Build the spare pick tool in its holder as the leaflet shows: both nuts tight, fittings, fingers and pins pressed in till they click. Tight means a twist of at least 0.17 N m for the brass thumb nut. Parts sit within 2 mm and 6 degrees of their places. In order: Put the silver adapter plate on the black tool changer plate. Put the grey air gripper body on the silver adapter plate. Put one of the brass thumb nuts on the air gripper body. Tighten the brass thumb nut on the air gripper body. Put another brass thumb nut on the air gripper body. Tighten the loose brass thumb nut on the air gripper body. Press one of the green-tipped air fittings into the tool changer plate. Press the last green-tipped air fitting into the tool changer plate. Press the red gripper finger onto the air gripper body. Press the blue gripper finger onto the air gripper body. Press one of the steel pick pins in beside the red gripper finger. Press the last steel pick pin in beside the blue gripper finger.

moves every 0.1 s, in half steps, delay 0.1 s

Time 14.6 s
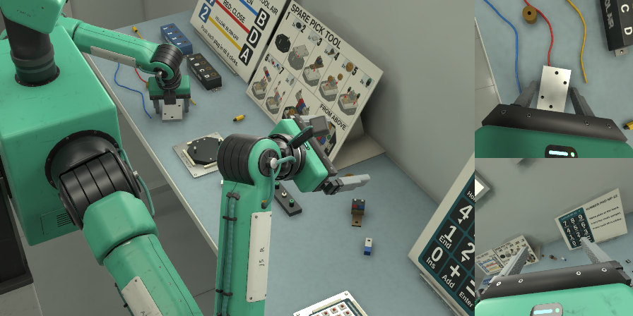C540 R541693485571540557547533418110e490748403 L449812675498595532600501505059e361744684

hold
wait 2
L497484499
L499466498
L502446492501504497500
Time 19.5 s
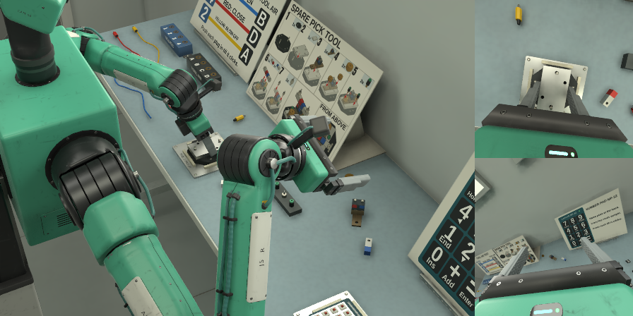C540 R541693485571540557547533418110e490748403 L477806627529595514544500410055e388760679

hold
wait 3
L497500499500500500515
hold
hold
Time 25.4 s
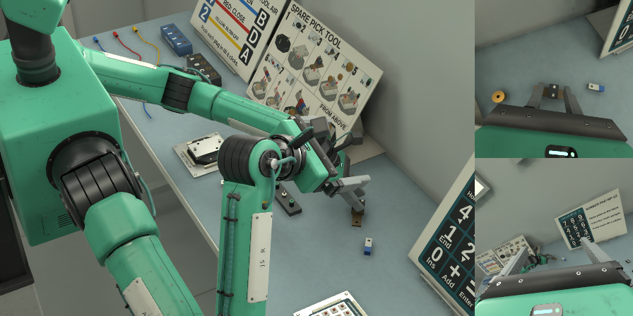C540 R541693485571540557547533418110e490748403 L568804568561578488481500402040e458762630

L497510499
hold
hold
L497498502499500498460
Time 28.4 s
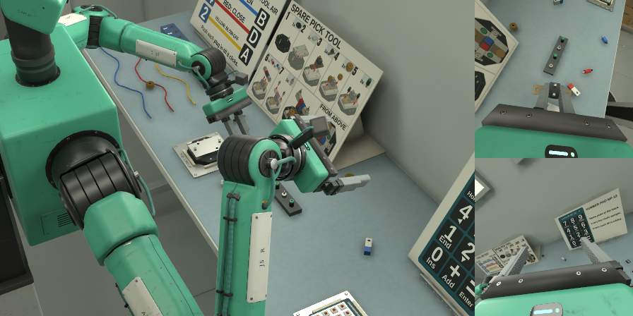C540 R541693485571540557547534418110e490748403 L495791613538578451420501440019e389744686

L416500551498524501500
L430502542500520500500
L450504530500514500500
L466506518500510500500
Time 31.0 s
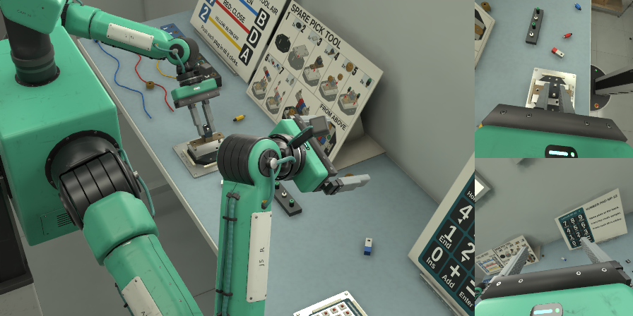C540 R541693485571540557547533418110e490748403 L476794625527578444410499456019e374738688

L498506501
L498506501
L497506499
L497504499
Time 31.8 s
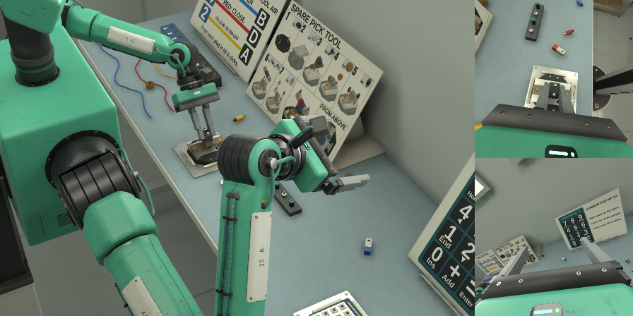C540 R541693485571540557547533418110e490748403 L476797626527578444410499455019e374739687

L497508499
hold
L497508499
hold
hold
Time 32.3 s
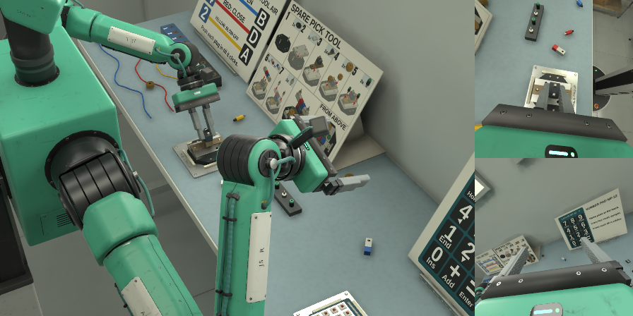C540 R541693485571540557547533418110e490748403 L476798626527578443411498455019e374740687

L497504499
L499502498503500498500
L498500497505500497500
L499502498
hold
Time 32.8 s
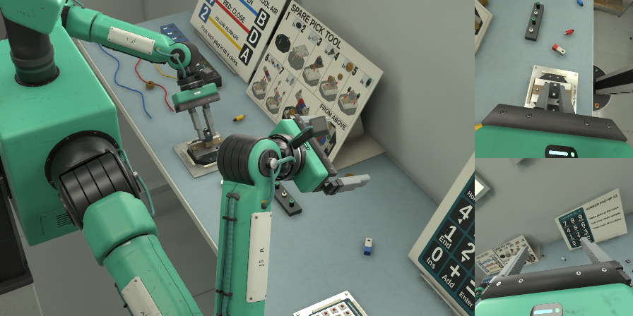C540 R541693485571540557547533418110e490748403 L476797625528579445410500455019e374739687

hold
L497502499502500499500
hold
hold
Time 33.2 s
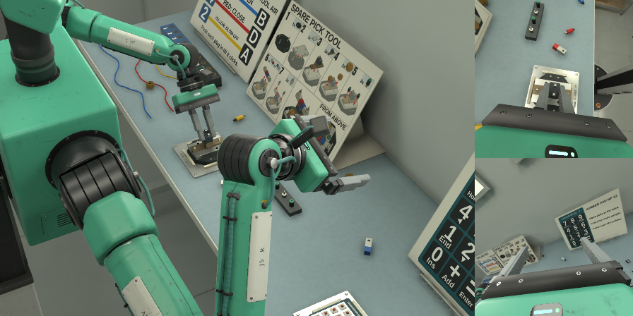C540 R541693485571540557547533418110e490748403 L477799625528579445411501455019e374740687

L498500501
hold
hold
L497500499500500500514
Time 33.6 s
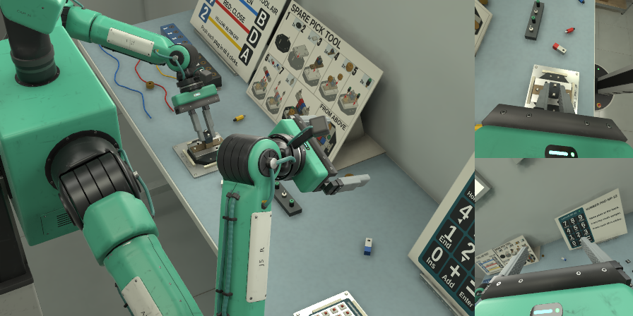C540 R541693485571540557547533418110e490748403 L476799625528579445410501455019e374740687

hold
hold
hold
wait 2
L498486501
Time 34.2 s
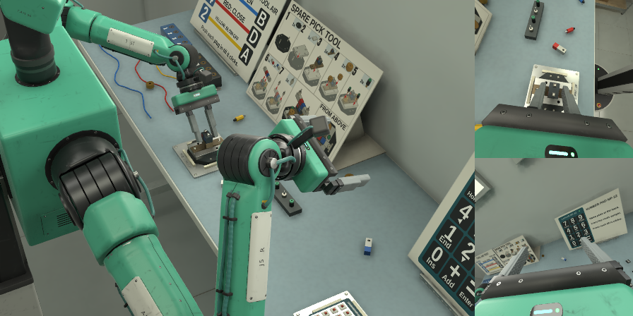C540 R541693485571540557547533418110e490748403 L476799625528579445410501455033e374740687

L498470501
L498458501
L494456506501496502509
L481462530500480507500
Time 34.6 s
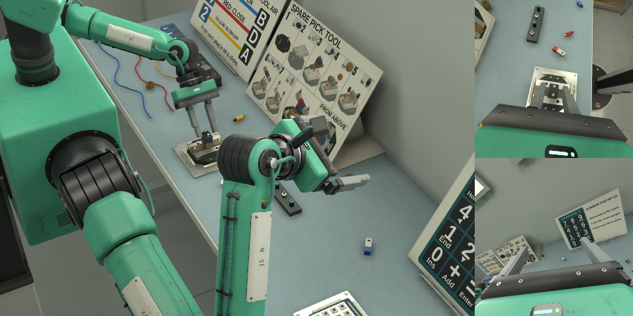C540 R541693485571540557547533418110e490748403 L476794626528579445410501455033e373738688

L468474559501464513500
L457486580502450520500
L450494591503442524500
L451498593501438525500
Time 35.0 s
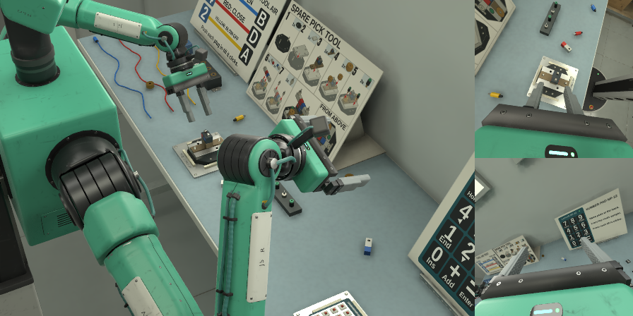C540 R541693485571540557547533418110e490748403 L471788637533582454424494435042e363730688

L453500589501438525500
L454500586504438526500
L454500586504440526500
L453498585503440524500
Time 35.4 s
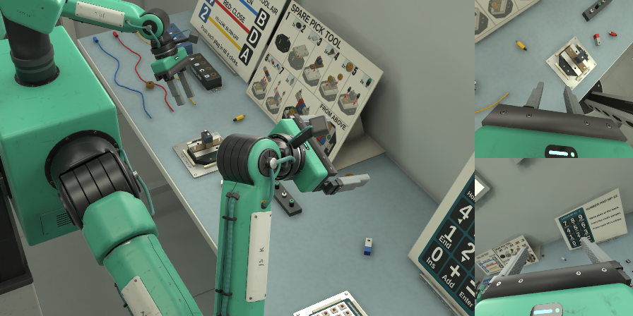C540 R540693485571540557547533418110e490748403 L461788657534589470463484408042e351721686

L450498584504438526500
L450498584504438526500
L452498583504438526500
L449500585504438526500
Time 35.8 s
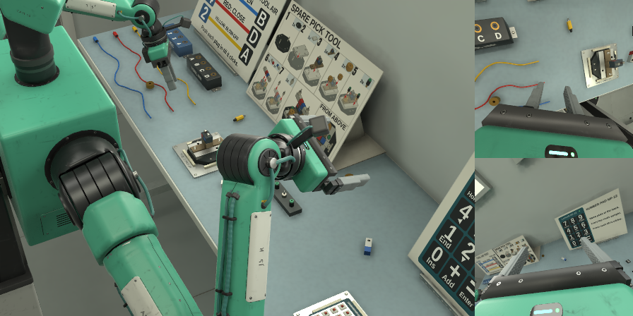C540 R540693485571540557547533418110e490748403 L450788677525596488517483403042e344714684

L447500586503440524500
L443500588503440524500
L445504587503442524500
L455520572502452520500
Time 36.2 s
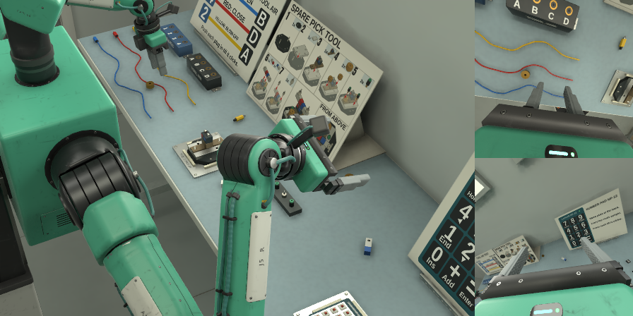C540 R540693485571540557547533418110e490748403 L438788696510599498560492420042e342713683

L467538553502466515500
L479552531502480511500
L488554514501490506500
L495544503
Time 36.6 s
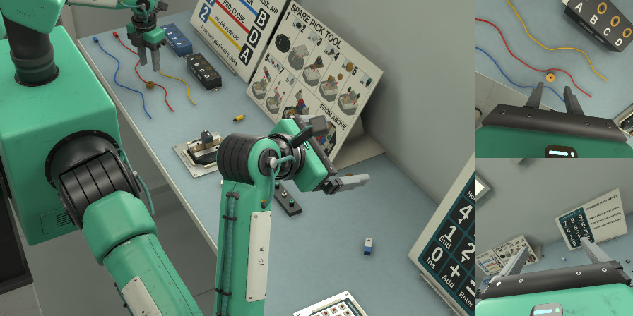C540 R540693485571540557547533418110e490748403 L432798707500600499577500436042e345716684

L497530499
L499518498
L500510500
hold
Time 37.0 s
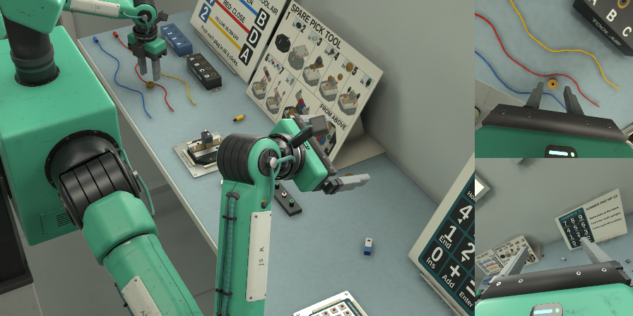C540 R540693485571540557547533418110e490748403 L432804707500600500577500436042e346718685

L499500498
hold
hold
hold
L495510499
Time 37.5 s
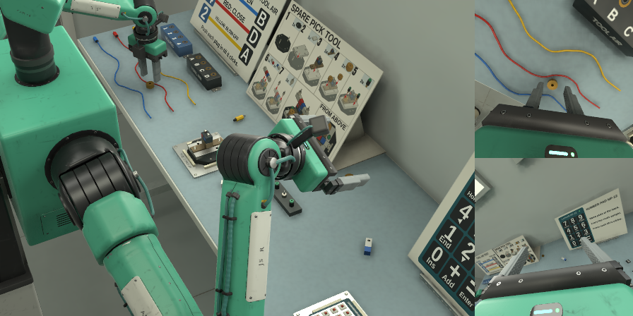C540 R540693485571540557547533418110e490748403 L432804707500600500577500436042e346718685

L491522496
L493528497
L496526498
L499520498e507502503
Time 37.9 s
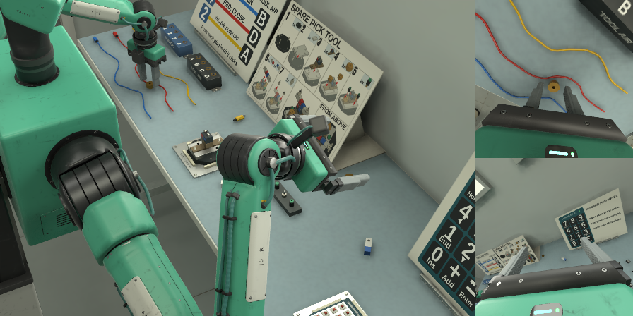C540 R540693485571540557547533418110e490748403 L431810707500600500577500436042e347719685

L499510498e507498503
hold
hold
hold
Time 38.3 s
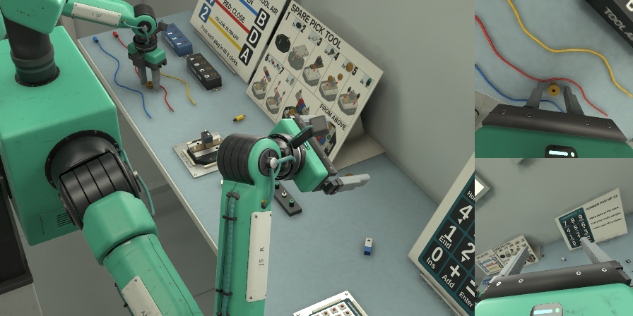C540 R540693485571540557547533418110e490748403 L431811707500600500577500436042e347719685

L499500498500498500460
L499500498500498500460
L499498498500500500461
hold
hold
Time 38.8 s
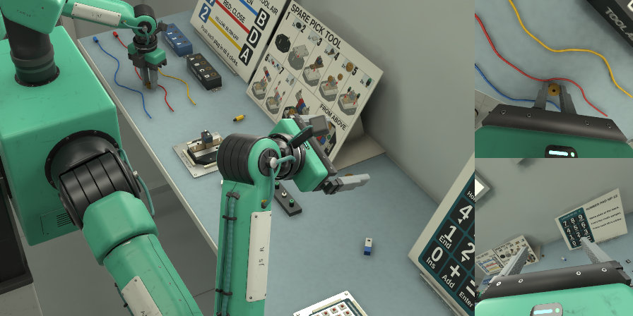C540 R540693485571540557547533418110e490748403 L431811707500600500578500437023e347719685

hold
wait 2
L499480498
L499460498
L498438497
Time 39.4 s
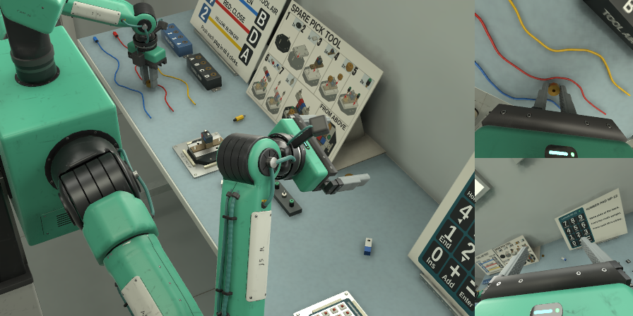C540 R541693485571540557547533418110e490748403 L431809707500600500577500437023e347718685

L500426493
L506420480500498500500
L513426464500496500500
L524448439500492500500
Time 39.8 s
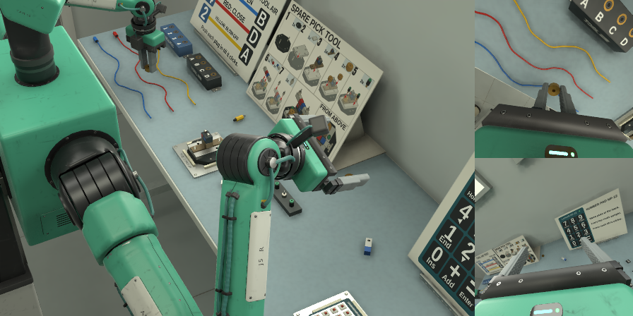C540 R540693485571540557547533418110e490748403 L432792703500600500578500438023e343714684

L537468414500490500500
L543488401500488500500
L544496399500488500500
L544500396500488500500
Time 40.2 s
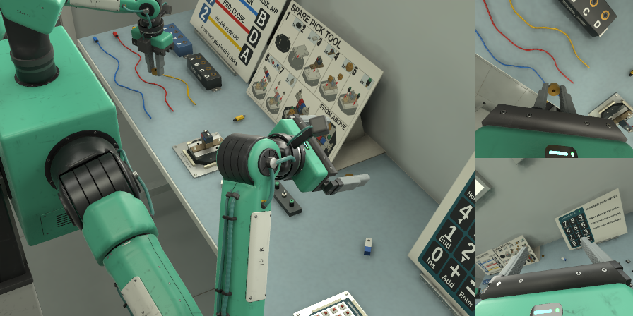C540 R541693485571540557547533418110e490748403 L441788683500600501583500445023e349717686

L543500397499488498500
L543498397499486498500
L543498397498486501500e573540512
L544500399498488501500e585538509
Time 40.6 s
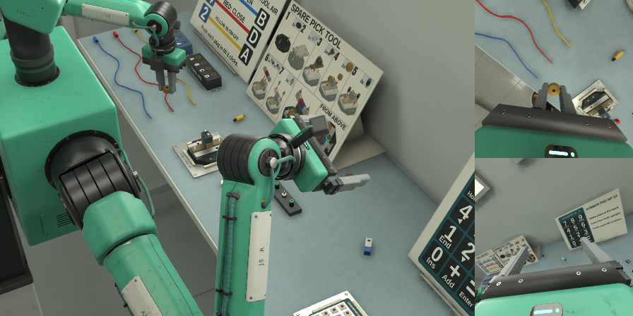C540 R540693485571540557547533418110e490748403 L450788664500600500588500452023e357723688

L546500398500488500500
L544498399500488500500
L541500398500488500500
L540504401499488498500
